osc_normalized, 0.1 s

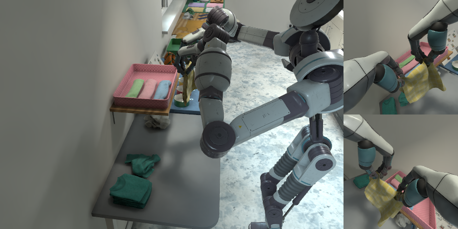R 587 -107 1289, 11 14 -98, 95 27 15, 0, tips 23 51 151, 31 69 154, 6 69 153. L 589 12 1286, 11 -13 -98, -96 24 -14, 0, tips 23 -51 151, 31 -70 154, 6 -67 152. Base. Camera 456 1285 1892, 13 -82 -56, -99 -15 -1

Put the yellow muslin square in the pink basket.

[0.024, -0.066, 0.036, 0.008, -0.012, 0.001, 1.00, 0.000, 0.000, 0.000, 0.000, 0.000, 0.000, 0.000, 0.000, 0.000, 0.025, -0.064, 0.034, -0.010, -0.015, 0.003, 1.00, 0.000, 0.000, 0.000, 0.000, 0.000, 0.000, 0.000, 0.000, 0.000, 0.000, 0.000, 0.000]
